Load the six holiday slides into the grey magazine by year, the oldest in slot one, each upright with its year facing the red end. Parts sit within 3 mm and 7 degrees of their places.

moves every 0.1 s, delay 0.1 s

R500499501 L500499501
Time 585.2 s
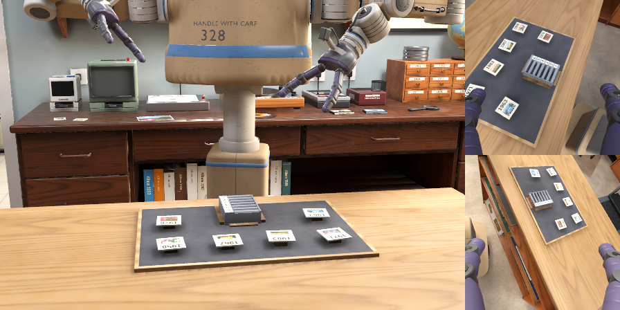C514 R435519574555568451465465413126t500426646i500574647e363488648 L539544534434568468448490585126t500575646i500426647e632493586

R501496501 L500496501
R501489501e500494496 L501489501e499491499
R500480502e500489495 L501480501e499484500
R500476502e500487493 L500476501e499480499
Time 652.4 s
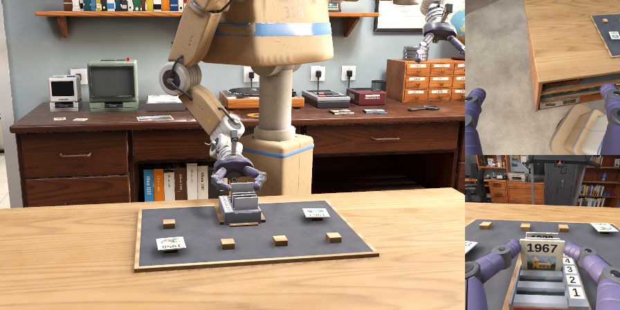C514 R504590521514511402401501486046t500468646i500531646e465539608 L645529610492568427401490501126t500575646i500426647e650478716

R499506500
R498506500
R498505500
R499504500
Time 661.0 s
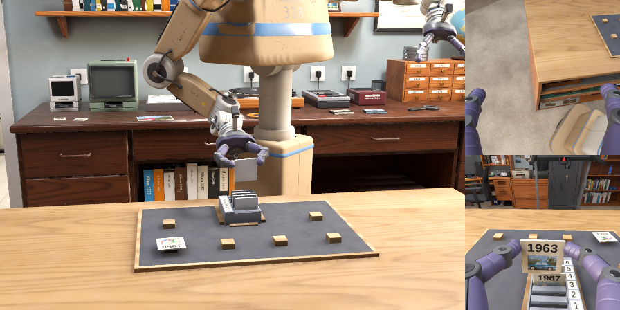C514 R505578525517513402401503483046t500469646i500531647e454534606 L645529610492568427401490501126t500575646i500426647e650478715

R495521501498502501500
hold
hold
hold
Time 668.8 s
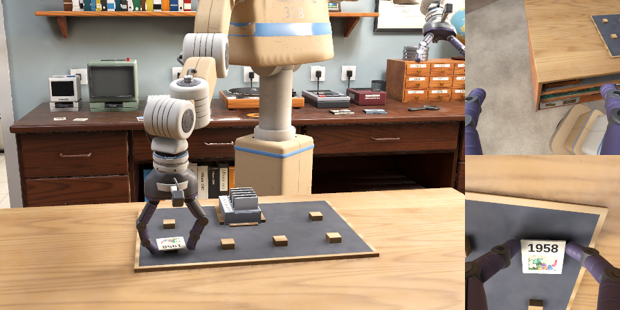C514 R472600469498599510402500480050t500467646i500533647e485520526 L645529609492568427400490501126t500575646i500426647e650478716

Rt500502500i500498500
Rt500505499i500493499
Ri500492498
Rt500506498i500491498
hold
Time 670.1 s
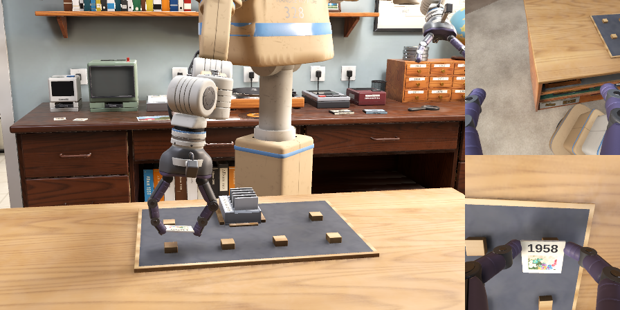C514 R476591470488599488402487487046t500469646i500531646e487536542 L645529609492568427400490501126t500575646i500426647e650478716

R531486520468500508500
R534486526466497506500e461511549
R533486530467495503500
R529487534469493500500
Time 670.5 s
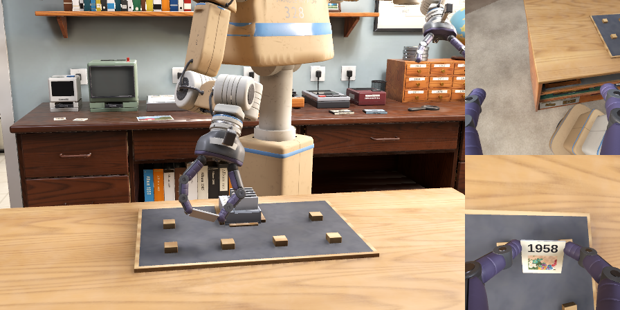C514 R488585476477582448404471497046t500469646i500531646e477544563 L645529610492568427401490502126t500575646i500426647e650478716

R524487537471492499500
R520486539473492497500
R518485541475492495500e486497550
R515485545476492492500e482491550
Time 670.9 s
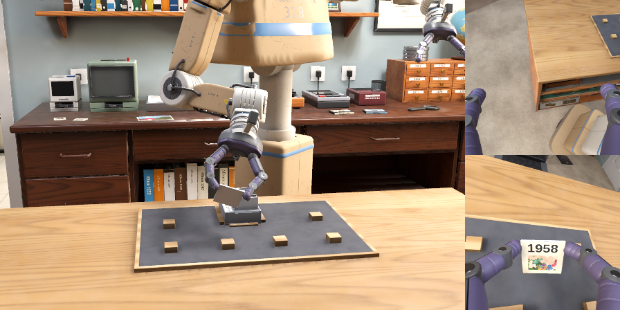C514 R500579490485553417404471499046t500469646i500531646e467544581 L645529610492568427401490502126t500575646i500426647e650478716

R511486549478491489500
R506489555480491486500
R501495558482491485500
R496507554487492486500
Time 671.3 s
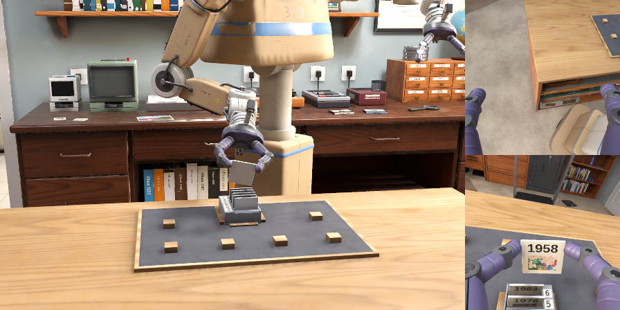C514 R505573509501526404401484495046t500469646i500531646e459539600 L645529610492568427401490502126t500575646i500426647e650478716

R494519545492493488500
R494530530496496492500
R496532515499498496500
R498522506500499498500
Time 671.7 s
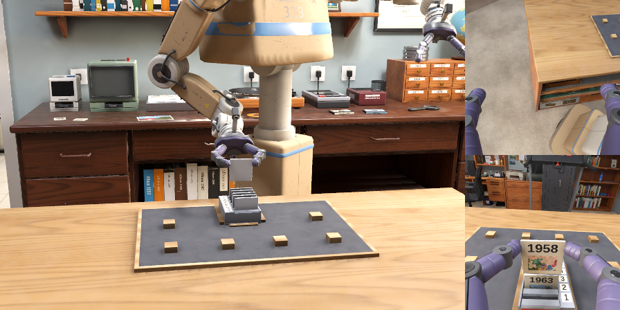C514 R504580528513512402401499487046t500469646i500531646e458535610 L645529610492568427401490501126t500575646i500426647e650478715

hold
R498501500
hold
hold
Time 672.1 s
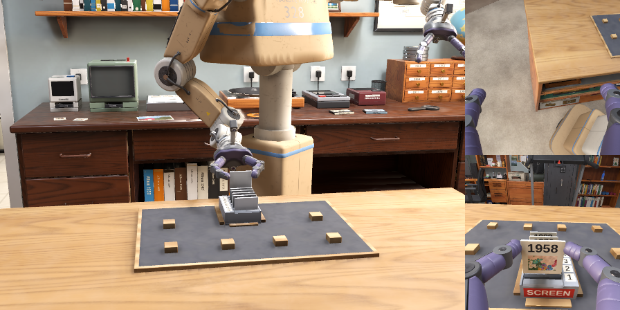C514 R504585530514512402401501486046t500469646i500531646e461536611 L645529610492568427401490502126t500575646i500426647e650478715

R498501499
R498504498
R498505498500501500500
R498505499
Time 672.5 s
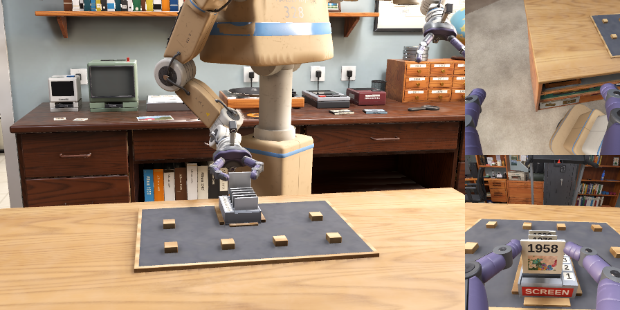C514 R503586529514512402401501486046t500469646i500531646e461536610 L645529610492568427401490501126t500575646i500426647e650478716

R499505500
R499505500
R499505500
R498505500
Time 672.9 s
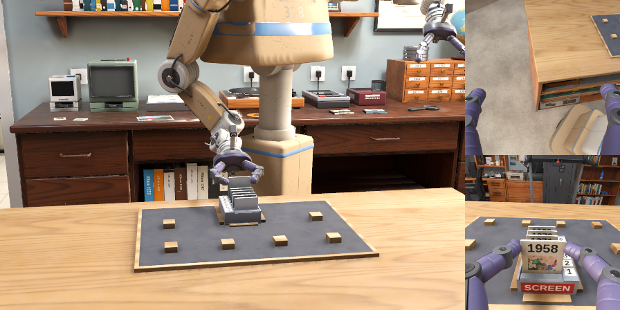C514 R503589529513512402401501487046t500469646i500531646e463538610 L645529610492568427401490501126t500575646i500426647e650478716

R498506500
R499505500
R499505500
R499505500
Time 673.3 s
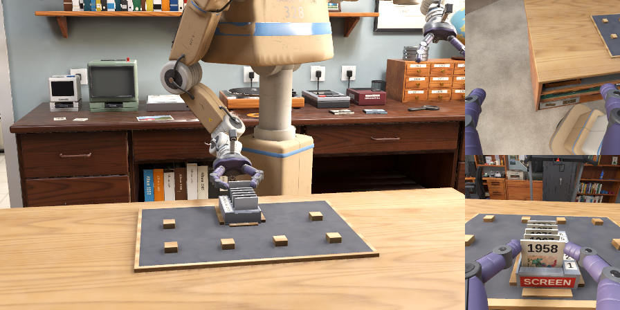C514 R503591529513512402401501487046t500469646i500531646e465538610 L645529610492568427401490501126t500575646i500426647e650478716

R499506500
R499504500
hold
R498500500
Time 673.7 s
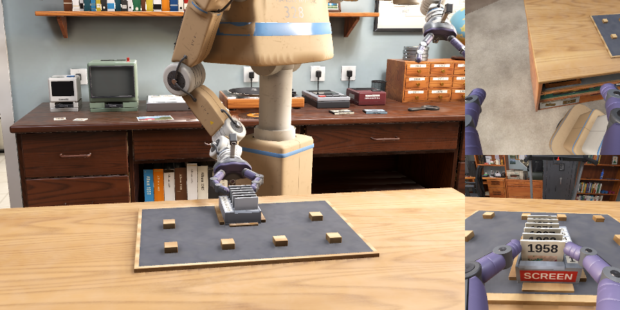C514 R503594529513512402401501487046t500469646i500531646e467539610 L645529610492568427401490501126t500575646i500426647e650478716

hold
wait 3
R498500498
R498501497
hold
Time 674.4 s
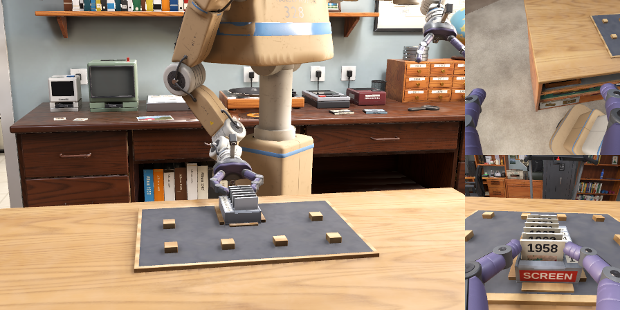C514 R503594529513512402401501487046t500469646i500531646e467539610 L645529610492568427401490501126t500575646i500426647e650478716

R499499500
R498499500
hold
hold
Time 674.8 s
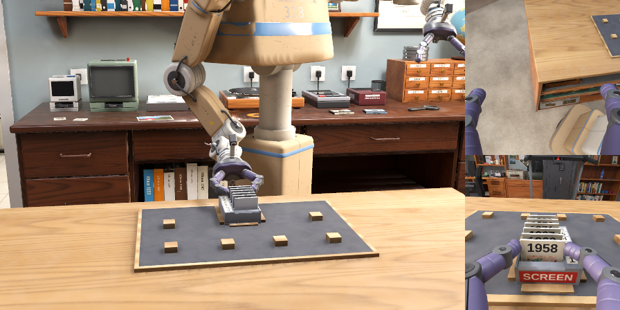C514 R503594529513512402401501487046t500469646i500531646e467539610 L645529610492568427401490501126t500575646i500426647e650478715

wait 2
Rt500505499i500493499
Rt500502500i500497500
Rt500499500i500501500
Rt500497500i500503500
Rt500497500i500504500
hold
Rt500498500
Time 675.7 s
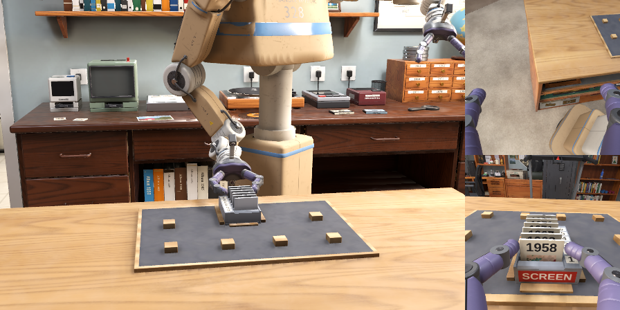C514 R503594528513512402401501487052t500465646i500534646e467539610 L645529610492568427401490502126t500575646i500426647e650478715

hold
Rt500497500i500503500
R498492500t500492500i500508500
R498483500t500497500i500504500
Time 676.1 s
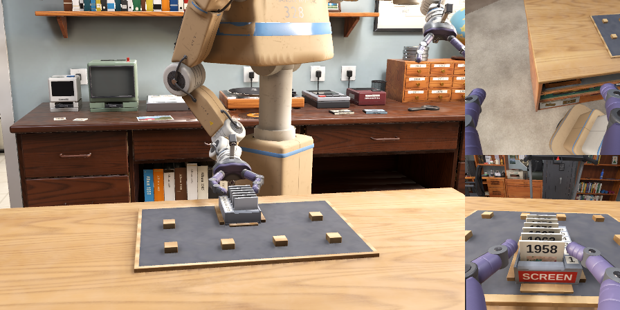C514 R503594528513512402401501487057t500463646i500536646e467539610 L645529610492568427401490501126t500575646i500426647e650478716

R498472502t500491500i500510500
R498462504t500497500i500504500
R497458507t500491500i500510500
R497458510t500497500i500504500
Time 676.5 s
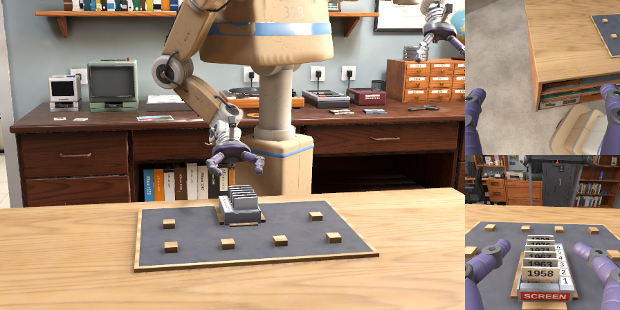C514 R503581530513513402401501487072t500455646i500544647e459535612 L645529610492568427401490502126t500575646i500426647e650478716

R497465512t500492500i500508500
R497474511
R498486507
R498494503
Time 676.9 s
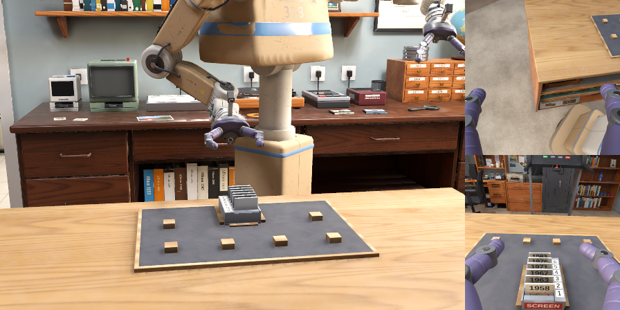C514 R502568534513513402401501487088t500447646i500552647e452528615 L645529610492568427401490501126t500575646i500426647e650478715

hold
hold
R499500500
hold
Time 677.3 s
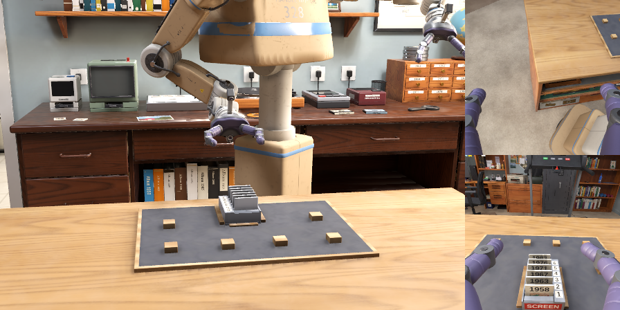C514 R502568535513512402401501487089t500447646i500553647e451527616 L645529610492568427401490501126t500575646i500426647e650478715

hold
hold
hold
hold
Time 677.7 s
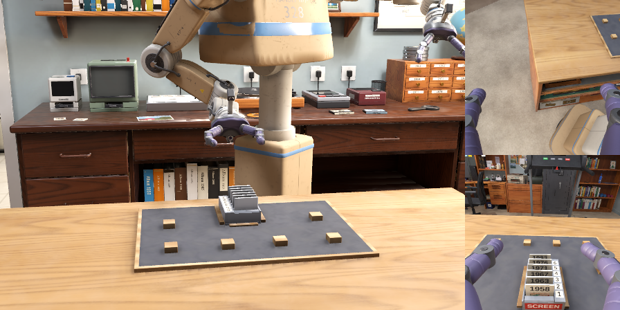C514 R502568535513512402401501487089t500447646i500553647e451527616 L645529610492568427401490501126t500575646i500426647e650478715

hold
hold
hold
hold
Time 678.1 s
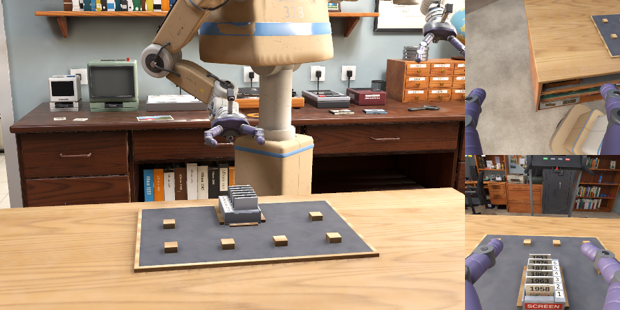C514 R502568535513512402401501487089t500447646i500553647e451527616 L645529610492568427401490501126t500575646i500426647e650478715

done
